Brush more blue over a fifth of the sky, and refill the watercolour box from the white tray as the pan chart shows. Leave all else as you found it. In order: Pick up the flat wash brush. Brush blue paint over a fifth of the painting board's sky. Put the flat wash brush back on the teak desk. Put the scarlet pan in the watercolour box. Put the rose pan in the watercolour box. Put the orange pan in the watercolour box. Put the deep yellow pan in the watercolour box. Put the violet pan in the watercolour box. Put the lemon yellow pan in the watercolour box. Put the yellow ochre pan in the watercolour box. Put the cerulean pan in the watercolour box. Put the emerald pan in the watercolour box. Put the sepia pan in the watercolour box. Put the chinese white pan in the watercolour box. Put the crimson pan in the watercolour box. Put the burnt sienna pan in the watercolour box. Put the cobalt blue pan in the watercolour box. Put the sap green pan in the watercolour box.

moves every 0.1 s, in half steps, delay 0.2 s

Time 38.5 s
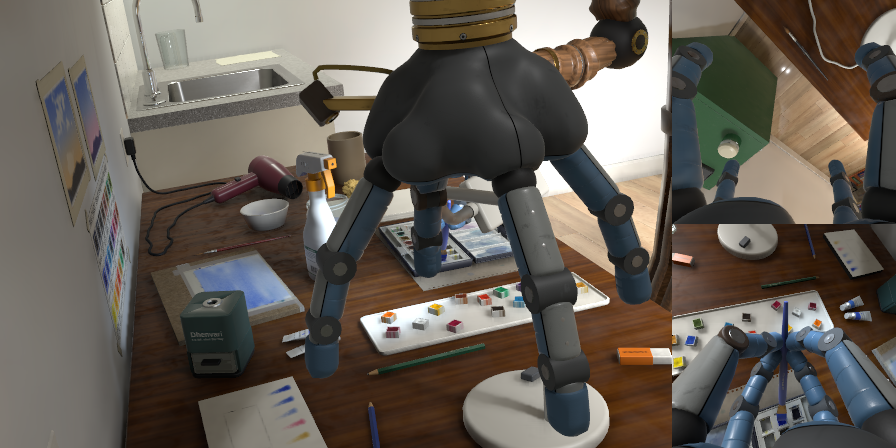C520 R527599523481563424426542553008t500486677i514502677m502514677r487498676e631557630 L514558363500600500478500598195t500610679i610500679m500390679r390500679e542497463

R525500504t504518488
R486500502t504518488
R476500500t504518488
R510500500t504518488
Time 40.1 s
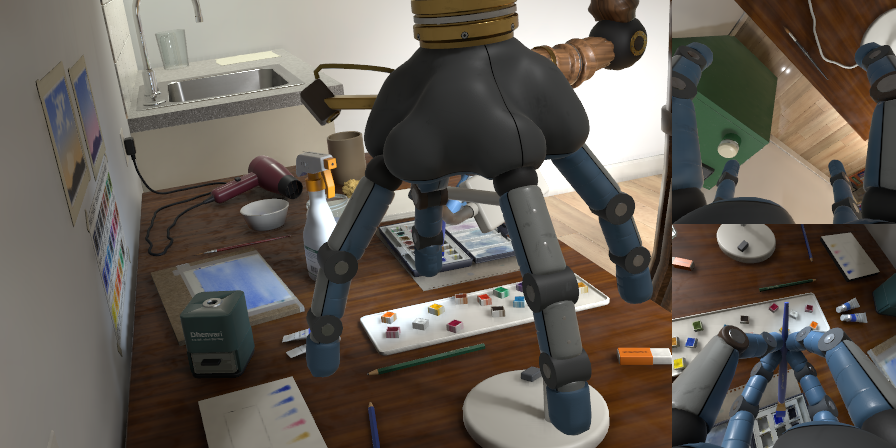C520 R526595523481562424427542553008t500486677i514502677m502514677r486498676e630558629 L514558363500600500478500598195t500610679i610500679m500390679r390500679e542497463

R453442558499496496500t504518488
R441450571499496494500t504518488
R435456576499496494500t504518488
R431460574t504518488
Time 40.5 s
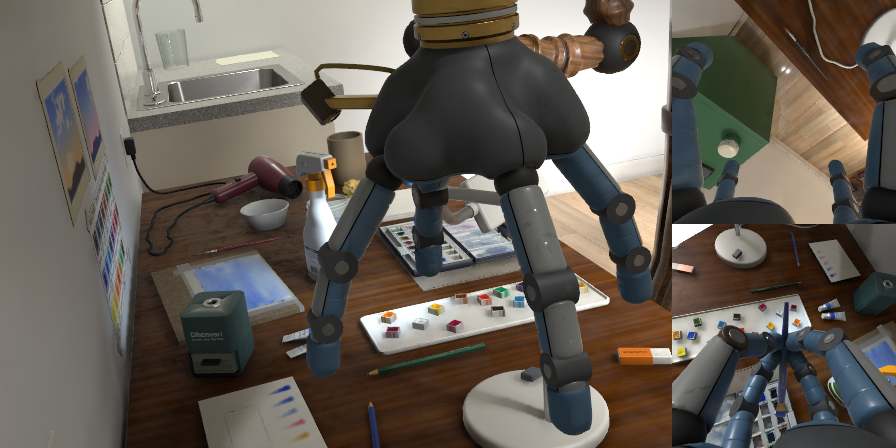C520 R517582533483563424426543552008t500486677i514502677m502514677r486498676e626559627 L514558363500600500478500598195t500610679i610500679m500390679r390500679e542497463

R429462571499498496500t504518488
R426464569t504518488
R424466569502496498500t504518488
R422468566501496496500t504518488
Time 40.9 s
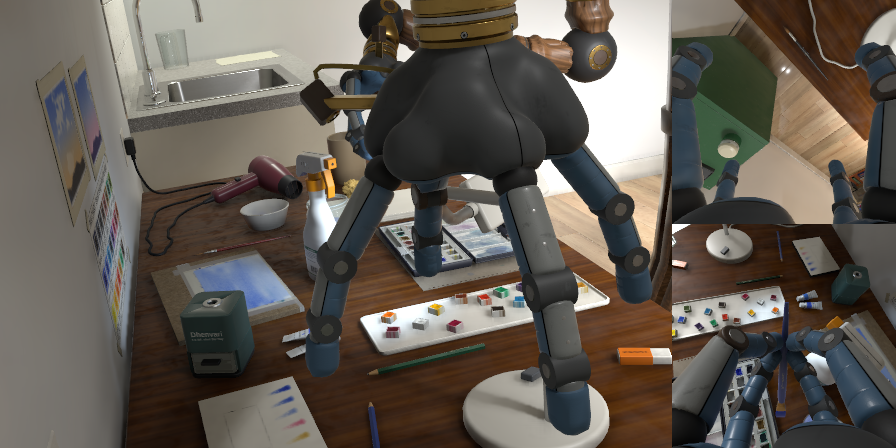C520 R502574549486563423427546550008t500486677i514502677m502514677r486498676e612560620 L514558363500600500478500598195t500610679i610500679m500390679r390500679e542497463

R417472560t504518488
R411484551502498498500t504518488
R405496538502498498500t504518488
R402512520501500496500t504518488
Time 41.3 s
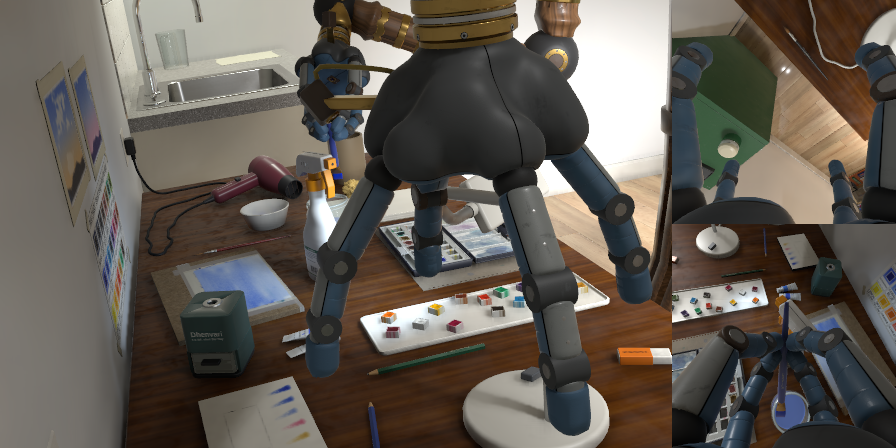C520 R483568562489563423427548549008t500486677i514502677m502514677r486498676e592559614 L514558363500600500478500598195t500610679i610500679m500390679r390500679e542497463

R403528502501500496500t504518488
R408538485502498498500t504518488
R415546474t504518489
R418554469502500500500t504518489
